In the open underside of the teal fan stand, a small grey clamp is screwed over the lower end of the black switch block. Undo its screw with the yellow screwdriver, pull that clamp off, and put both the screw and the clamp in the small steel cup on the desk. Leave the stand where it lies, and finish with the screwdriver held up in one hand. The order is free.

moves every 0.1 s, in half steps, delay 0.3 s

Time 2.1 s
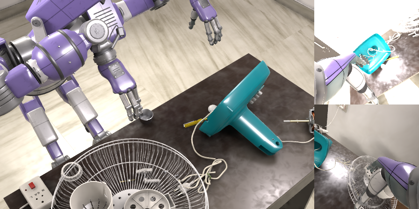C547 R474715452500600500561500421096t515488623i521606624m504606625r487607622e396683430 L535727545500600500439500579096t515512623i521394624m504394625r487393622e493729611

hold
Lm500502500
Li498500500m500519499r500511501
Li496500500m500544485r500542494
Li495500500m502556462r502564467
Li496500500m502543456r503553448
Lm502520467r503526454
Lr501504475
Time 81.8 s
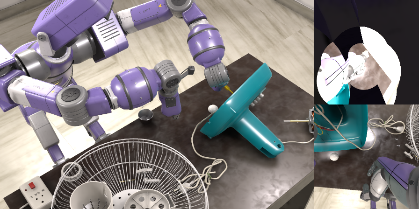C547 R506764496489567573517574435016t517525606i517568607m506544574r490540566e435719452 L561770537562538568556418494000t554400578i523454556m505456552r487458547e518703559

L490516498473486523500
L489516496473486523500
L489516494473486522500e502526528
L489514494473486522500
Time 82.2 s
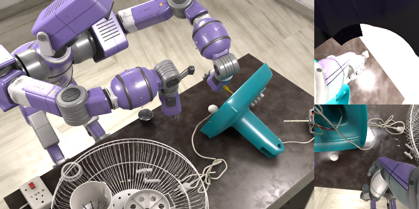C547 R506764496489567573517574435016t517525606i517568607m506544574r490540566e435719452 L558774537547560565569429516000t554400578i523454556m505456552r487458547e518706564

L489514494473484523500
L488512492473486523500
L487510491471486522500
L487510491471486522500
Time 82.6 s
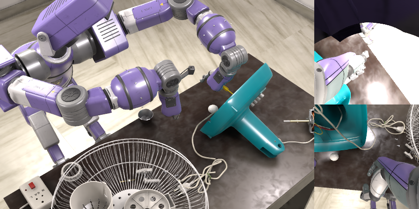C547 R506764495490567573517574435016t517525606i517568607m506544574r490540566e435719452 L555778535528579555576447537000t554400578i523454556m505456552r487458547e518711569

L489510490473486523500
L488508488473486523500
L488508488473486523500
L488506488473486522500
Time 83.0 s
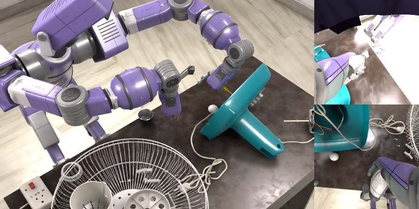C547 R506764495490567573517574435016t517525606i517568607m506544574r490540566e435719452 L551781532509592539579469553000t554400578i523454556m505456552r487458547e518715573

L485504487472486524500
L487502486474486525500
L487498486476486524500
L487496486475486527500
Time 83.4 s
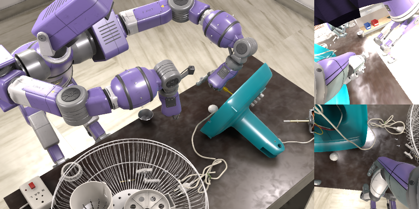C547 R506764496489567573517574435016t517525606i517568607m506544574r490540566e435719452 L548782529490598519576495565000t554400578i523454556m505456552r487458547e518719576

L488494488475486527500
L489492485475486527500
L491492485475484527500
L491490485475484527500
